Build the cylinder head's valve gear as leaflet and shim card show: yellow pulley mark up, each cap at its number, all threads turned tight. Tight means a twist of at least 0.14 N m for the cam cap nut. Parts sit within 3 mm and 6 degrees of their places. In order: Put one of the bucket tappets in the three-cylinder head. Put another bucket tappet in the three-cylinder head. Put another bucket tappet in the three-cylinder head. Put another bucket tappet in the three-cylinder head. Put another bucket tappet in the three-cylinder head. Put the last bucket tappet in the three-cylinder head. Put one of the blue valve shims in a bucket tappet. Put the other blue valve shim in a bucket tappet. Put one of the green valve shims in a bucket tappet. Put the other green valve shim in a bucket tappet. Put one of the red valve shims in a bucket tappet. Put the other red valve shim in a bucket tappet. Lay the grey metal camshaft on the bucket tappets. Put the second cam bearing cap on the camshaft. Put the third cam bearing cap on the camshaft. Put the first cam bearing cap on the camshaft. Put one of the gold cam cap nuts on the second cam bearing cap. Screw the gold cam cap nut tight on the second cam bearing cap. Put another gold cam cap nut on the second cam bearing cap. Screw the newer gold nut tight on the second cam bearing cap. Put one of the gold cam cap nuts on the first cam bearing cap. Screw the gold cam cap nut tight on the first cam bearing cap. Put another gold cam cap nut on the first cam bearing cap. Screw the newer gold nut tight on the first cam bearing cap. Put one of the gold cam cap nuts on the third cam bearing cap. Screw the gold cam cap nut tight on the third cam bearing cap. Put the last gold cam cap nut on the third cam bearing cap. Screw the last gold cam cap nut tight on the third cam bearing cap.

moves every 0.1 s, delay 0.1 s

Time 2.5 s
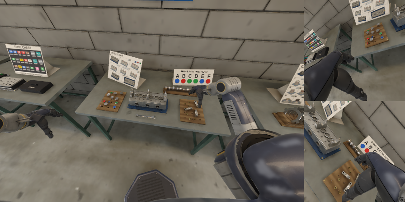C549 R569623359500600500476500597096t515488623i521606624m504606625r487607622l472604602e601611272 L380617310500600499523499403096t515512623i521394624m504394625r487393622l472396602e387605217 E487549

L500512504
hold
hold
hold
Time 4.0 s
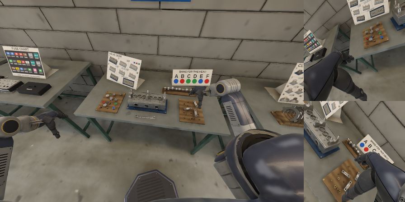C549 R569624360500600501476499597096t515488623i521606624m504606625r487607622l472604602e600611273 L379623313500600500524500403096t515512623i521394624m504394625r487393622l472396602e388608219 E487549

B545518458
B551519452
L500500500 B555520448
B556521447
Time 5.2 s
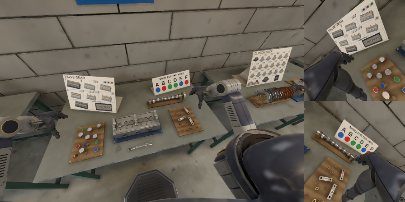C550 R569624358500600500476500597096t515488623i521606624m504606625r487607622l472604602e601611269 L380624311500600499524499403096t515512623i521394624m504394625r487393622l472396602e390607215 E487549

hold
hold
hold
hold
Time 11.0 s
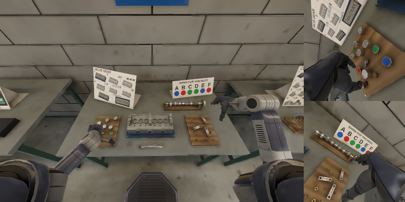C549 R597624340500600500499500600096t515488623i521606624m504606625r487607622l472604602e607611247 L405668319450587499502500400026t515482625i515425625m506456574r490460566l478461559e394610225 E500549

hold
L500499499
L499501499
L499508498e496497504
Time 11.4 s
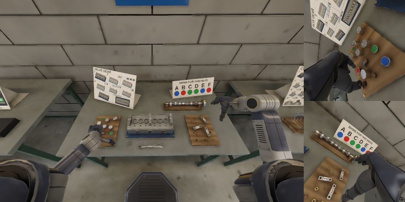C549 R597624340500600500499500600096t515488623i521606624m504606625r487607622l472604602e607611247 L405669319450587499502500400026t515481625i515425625m506456575r490460566l478461559e393609225 E500549

L499515498e492494509
L499517499e491493512
L499515499e492493512
L499509499e495496507
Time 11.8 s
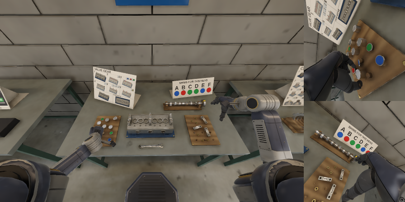C549 R597624340500600500499500600096t515488623i521606624m504606625r487607622l472604602e607611247 L405675318450587499502500400026t515481625i515425625m506456575r490460566l478461559e390607228 E500549

hold
hold
hold
Lt500495500i500504500
Lt500494500i500505500
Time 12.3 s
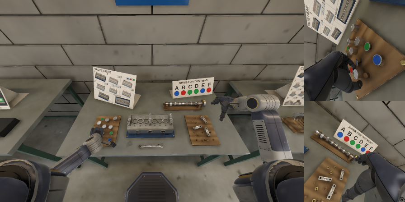C549 R597624340500600500499500600096t515488623i521606624m504606625r487607622l472604602e607611247 L404677318450587499502500400025t515481625i515425625m506456575r490460566l478461559e389606230 E500549

Li500505500
Lt500495500i500505500
Lt500495500i500505500
Lt500494500i500505500
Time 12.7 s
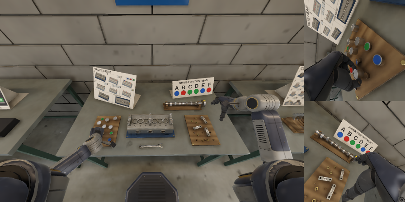C549 R597624340500600500499500600096t515488623i521606624m504606625r487607622l472604602e607611247 L404677318450587499502500400016t516474625i515431626m506456575r490460566l478461559e389606230 E500549

Lt500497499i500503499
Lt500493498i501507498m500500498r500500498l501500499
Lt500489497i501511497m500500497r500500497l501500497
Lt500488497i501511497m500500497
L500498499i501512497m500500497r500500497l501500497
L500492499t501488497m500500497r500500497e493492506
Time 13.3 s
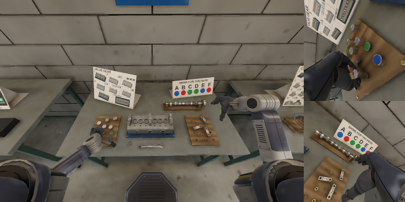C549 R597624340500600500499500600096t515488623i521606624m504606625r487607622l472604602e607611247 L404677318450587499502500400013t515473625i515433625m507456572r490460564l479461557e389606230 E500549

L501484500m500500497l500500498e487485511
L506477502m500500497r500500497l500500498e489487511
L513473504e495495511
L524471507m500500497r500499497l500499498
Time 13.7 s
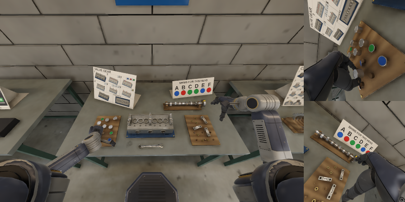C549 R597624340500600500499500600096t515488623i521606624m504606625r487607622l472604602e607611247 L406671319450587499502500400013t515473625i515433625m507456568r490460561l479460554e385601233 E500549

L534472511
L540473513m500500497r500499498l500499498e517523528
L541472514e522526530
L541472514
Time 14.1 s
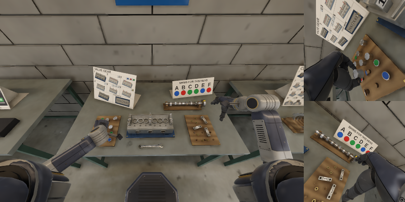C549 R597624340500600500499500600096t515488623i521606624m504606625r487607622l472604602e607611247 L419658324450587499502500400013t515472625i515433625m507456565r490459558l478459552e389607242 E500549

L540472514m500499498r500499499l500499499
L540472513
L540473513
L541474513r499498499e529502549
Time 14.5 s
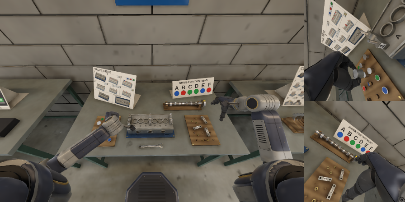C549 R597624339500600500499500600096t515488623i521606624m504606625r487607622l472604602e607611246 L437646330450587499502500400014t515472625i515433625m507455562r490459556l478458551e400616259 E500549

L541475514e529495550
L539477513e529492545
L536482512e529491538
L531492510e525493528
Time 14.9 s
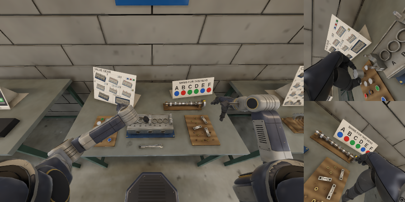C549 R597624339500600500499500600096t515488623i521606624m504606625r487607622l472604602e607611246 L454635336450587499502500400014t515472625i515433625m507455562r490457556l478458551e413615280 E500549

L526502508
L520512506
L515521504
L510529503
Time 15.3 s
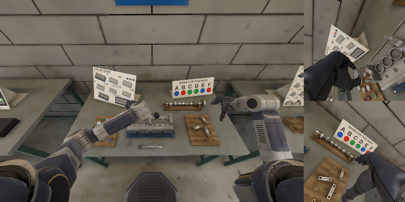C549 R597624339500600500499500600096t515488623i521606624m504606625r487607622l472604602e607611246 L466636341450587499502500400014t515472625i515433625m507455562r489457556l478458551e422613288 E500549

L506531502
L503527500
L500519499e499504495
L499510499e498501498
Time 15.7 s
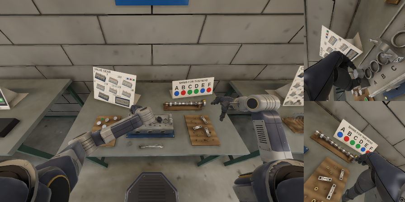C549 R597624339500600500499500600096t515488623i521606624m504606625r487607622l472604602e607611246 L470648342450587499502500400014t515472625i515433625m507455562r489457556l478458551e425617285 E500549

Le499500500
hold
hold
L499504498
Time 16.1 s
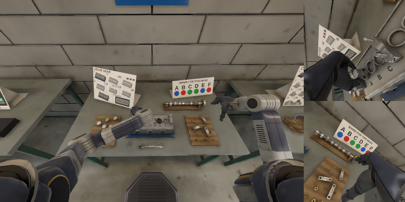C549 R597624339500600500499500600096t515488623i521606624m504606625r487607622l472604602e607611246 L470651342450587499502500400014t515472625i515433625m507455562r489457556l478458551e424617285 E500549

L499510498500500501500
L499513498
L500511499
L498508498
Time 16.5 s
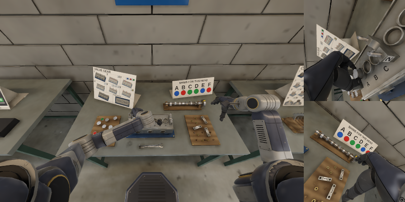C549 R597624339500600500499500600096t515488623i521606624m504606625r487607622l472604602e607611246 L470655342449586499502500400014t515472624i515433625m507455562r489457556l478458551e425618284 E500549

L497505498
hold
hold
L496497498
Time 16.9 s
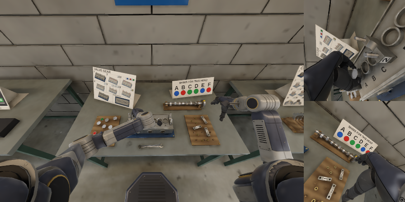C549 R596624339500600500499500600096t515488623i521606624m504606625r487607622l472604602e607611246 L470656342449586500502500400013t515472624i515432625m507455562r489457556l478458551e425618284 E500549

L496492498
L497490499t499489497
L499489499
L500492499
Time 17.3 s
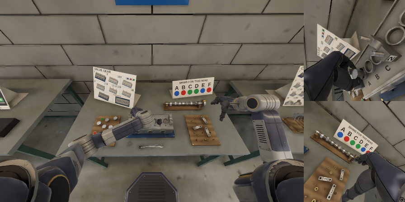C549 R597624339500600500499500600096t515488623i521606624m504606625r487607622l472604602e607611246 L470653342449586499502500400014t515472624i515433625m507455562r489457556l478458551e425618284 E500549

hold
hold
hold
hold
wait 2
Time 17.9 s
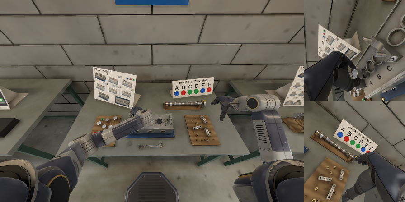C549 R597624339500600500499500600096t515488623i521606624m504606625r487607622l472604602e607611246 L470652342449586499502500400014t514472624i515433625m507455562r489457556l478458551e425617285 E500549

hold
L498500499
Lt501489497
L499499499
hold
L499499499500500498500
L499500499500500495500
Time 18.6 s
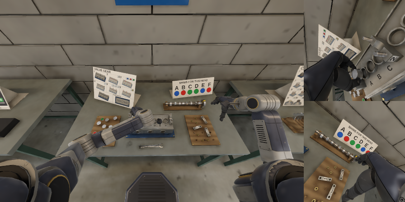C549 R597624339500600500499500600096t515488623i521606624m504606625r487607622l472604602e607611246 L470652342449586499502500400014t514472624i515433625m507455562r489457556l478458551e425617284 E500549

L499501498500500491500e492502492
L498501498501500488500
L499502498501500488500
L499503499500500492500
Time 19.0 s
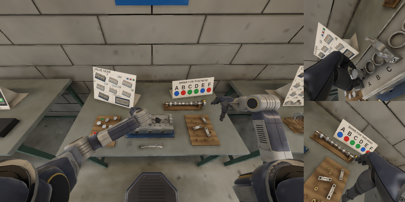C549 R597624339500600500499500600096t515488623i521606624m504606625r487607622l472604602e607611246 L470652342460592499502500400014t514472624i515433625m507455562r489457556l478458551e421619280 E500549

L499506499500500495500
L500510499
L500509499
L500506498t503489498
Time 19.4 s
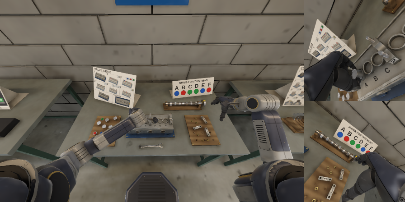C549 R597624339500600500499500600096t515488623i521606624m504606625r487607622l472604602e607611246 L470655342468595500502500400013t513472624i515432625m507455562r489457556l478458551e420621276 E500549

hold
hold
hold
Lt501495499i501506499
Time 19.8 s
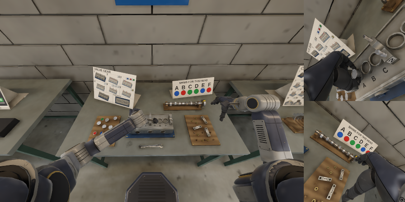C549 R597624339500600500499500600096t515488623i521606624m504606625r487607622l472604602e607611246 L470657342468595500502500400013t514472624i515433625m507455562r489457556l478458551e420621275 E500549

Lt499500500i500501500
Lt500502500i500499500
Lt500503500i500498500
Lt500504500i500496500
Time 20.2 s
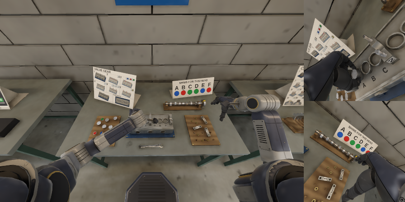C549 R597624339500600500499500600096t515488623i521606624m504606625r487607622l472604602e607611246 L470657342468595499502500400015t514473625i514431626m507455562r489457556l478458551e420621275 E500549

Lt500508500i500493500m500501503r500501502l500501501
Li500496500m500501506r501503503l501503503
Lt501504500r500501505l500501504
Lm500500506r500501503l501501503
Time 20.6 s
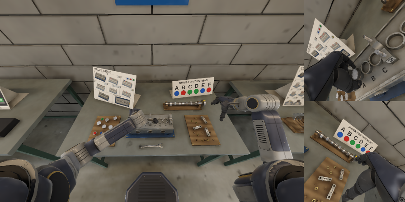C549 R597624339500600500499500600096t515488623i521606624m504606625r487607622l472604602e607611246 L470657342468595499502500400025t514480625i514425626m507456565r490458557l478460552e420621275 E500549

Lm499500506r500499505l501501506
L499495499r500501505
L499486499
L497477499m500500502r500500502
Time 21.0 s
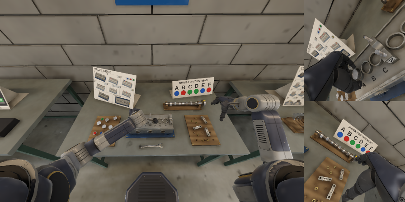C549 R597624339500600500499500600096t515488623i521606624m504606625r487607622l472604602e607611246 L470656342468595500502500400026t515481625i515425626m506456573r490459564l479461558e420621276 E500549

L495470499r500500501e496491511
L492468500500500499500e494490511
L488469500e493491508
L484476500500500498500
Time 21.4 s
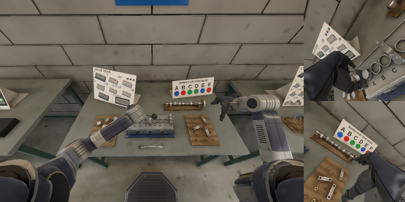C549 R597624339500600500499500600096t515488623i521606624m504606625r487607622l472604602e607611246 L468644342469595500502500400026t515481625i515425626m506457574r490460566l479461559e418618279 E500549

L480485500500500498500
L475494501500500498500
L469502501500500497500
L461510501500500496500e481506468
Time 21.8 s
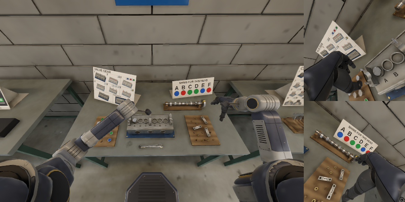C549 R597624339500600500499500600096t515488623i521606624m504606625r487607622l472604602e607611246 L460637343472596500502500400026t515481625i515425626m506457574r490460566l479461559e414617277 E500549

L454514502500500494500e481507460
L450517502500500493500e485507457
L450518502500500493500e490505460
L451518503500500493500e492502466
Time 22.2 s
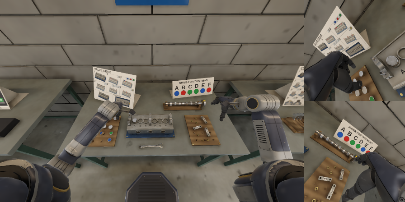C549 R597624339500600500499500600096t515488623i521606624m504606625r487607622l472604602e607611246 L442643344480598500502500400026t515481625i515425626m506457574r490460566l479461559e406620260 E500549

L451518503500499494500e493500472
L450519502501499494500e493498477
L450519502501500494500
L451518502500500494500
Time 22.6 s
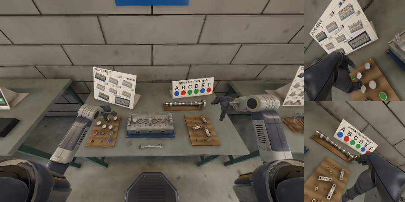C549 R597624339500600500499500600096t515488623i521606624m504606625r487607622l472604602e607611246 L421652345489599500502500400026t515481625i515425626m506457574r490460566l479461559e403621247 E500549

L452517503500500494500
L460519502501500495500
L471522501501500497500
L483523500500500498500
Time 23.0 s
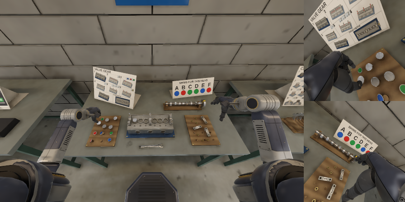C549 R597624339500600500499500600096t515488623i521606624m504606625r487607622l472604602e607611246 L401660346498600500502500400026t515481625i515425626m506457574r490460566l479461559e400618243 E500549

L493521499e501501501
L499514499e501501500
L500506499
hold
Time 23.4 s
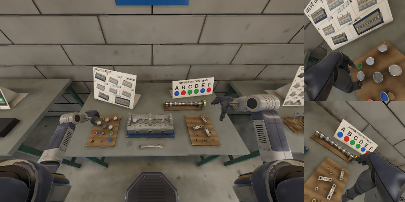C549 R597624339500600500499500600096t515488623i521606624m504606625r487607622l472604602e607611246 L396669347500600500502500400026t515481625i515425626m506457574r490460566l479461559e400618243 E500549

hold
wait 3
L501499499
hold
hold
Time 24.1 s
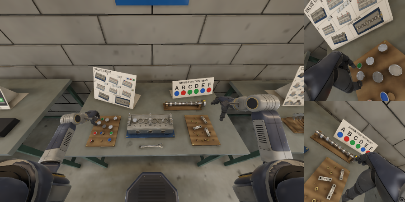C549 R597624339500600500499500600096t515488623i521606624m504606625r487607622l472604602e607611246 L396669347500600500502500400026t515481625i515425626m506457574r490460566l479461559e400619243 E500549

hold
L500507499
L499515500
L499517500
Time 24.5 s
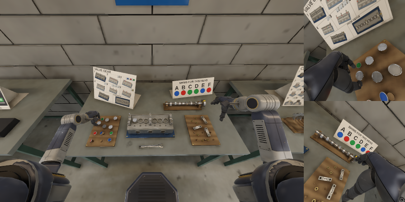C549 R597624339500600500499500600096t515488623i521606624m504606625r487607622l472604602e607611246 L396671347500600500502500400026t515481625i515425626m506457574r490460566l479461559e401619243 E500549

L499514499501500501500
L500508499
hold
hold
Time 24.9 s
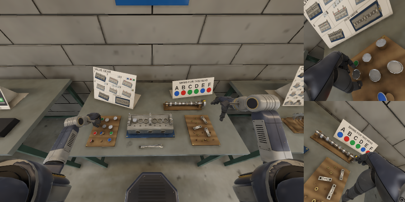C549 R597624339500600500499500600096t515488623i521606624m504606625r487607622l472604602e607611246 L396677347499600500502500400026t515481625i515425626m506457574r490460566l479461559e403620243 E500549

Lt500495500i500505500
L500500499t500494500i500506500
Lt500494500i500506500
Lt500495500i500507500
Lt500495500i500506500
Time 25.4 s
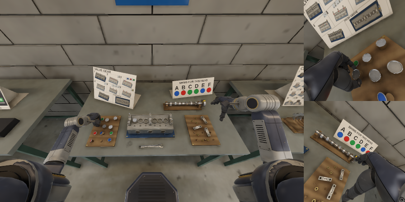C549 R597624339500600500499500600096t515488623i521606624m504606625r487607622l472604602e607611246 L396677347499600500502500400017t515476625i515431626m506457574r490460566l479461559e403620243 E500549

Lt500499499i500502499
Lt500495498i501506498m500500499
Lt501491497i502510497m500500497r500500497l500499498
L500498499t501487497i502512497l501500497
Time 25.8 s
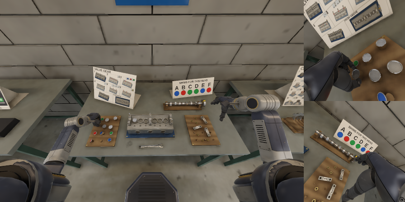C549 R597624339500600500499500600096t515488623i521606624m504606625r487607622l472604602e607611246 L396677347499600500502500400015t515475624i515433625m506456574r490460566l479461559e403620243 E500549

L500491499m500500497r500500497l501500497
L501482499m500500497r500500497l501499497
L507475499m500500497l501500497e495496500
L516472498m500500497r500500497l500500498e496497500
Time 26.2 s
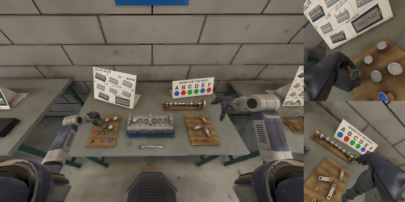C549 R597624339500600500499500600096t515488623i521606624m504606625r487607622l472604602e607611246 L397672347499600501502501400014t515474624i516434625m506456570r490460561l479460555e402620243 E500549

L529472497m500500497r500499497l500500498e501501500
L540473497e505504503
L545474497m500500497r500499498l500499498e507505506
L546474497e506504510
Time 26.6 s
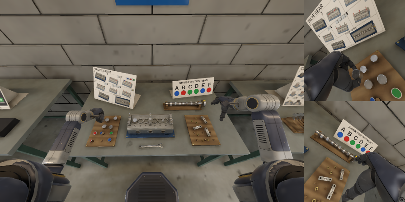C549 R597624339500600500499500600096t515488623i521606624m504606625r487607622l472604602e607611246 L411660346499600501502501400014t515474624i516434625m506456566r490459558l479460553e403620243 E500549

L547473496m500499497r500499498l500499499e505502514
L546473496499500499500e504501518
L546473497e503499522
L546474497r499499499l500499499e502497526
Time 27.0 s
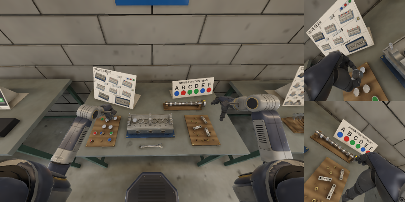C549 R597624339500600500499500600096t515488623i521606624m504606625r487607622l472604602e607611246 L431648345500600500502500400014t515474624i516434625m506455563r490458556l478459551e405622248 E500549

L546474496e502495530
L545475496e504494534
L543478497e506493535
L539483497e508493532
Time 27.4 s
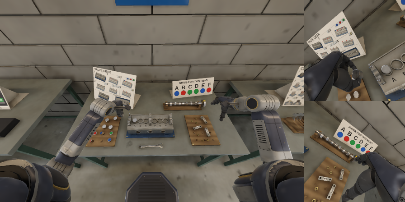C549 R597624339500600500499500600096t515488623i521606624m504606625r487607622l472604602e607611246 L451637344500600500502500400014t515474624i516434625m506455563r490457556l478458551e406620260 E500549

L533493497e510496524
L529502497e511500516
L533513497e515503512
L537522497e518505510
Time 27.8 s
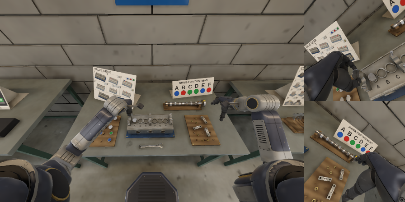C549 R597624339500600500499500600096t515488623i521606624m504606625r487607622l472604602e607611246 L466636343500600500502500400014t515474624i516434625m506455563r490457556l478458551e411618271 E500549

L532527497e516507504
L522528497e512508498
L511524498t502489497e507507493
L503519499e503505492
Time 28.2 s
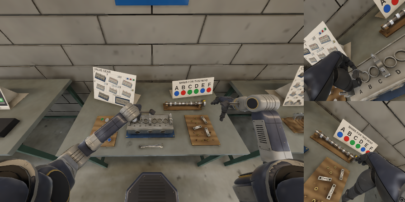C549 R597624339500600500499500600096t515488623i521606624m504606625r487607622l472604602e607611246 L478647342500600499502499400014t515474624i516434625m506455563r490457556l478458551e417621273 E500549

L500510499
L499503499
hold
hold
hold
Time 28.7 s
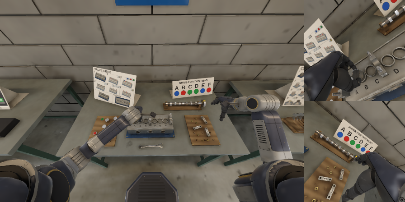C549 R597624339500600500499500600096t515488623i521606624m504606625r487607622l472604602e607611246 L479652343500600500502500400014t516474624i516434625m506455563r490457556l478458551e418623271 E500549

hold
L498499498
hold
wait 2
L499504499501500501500
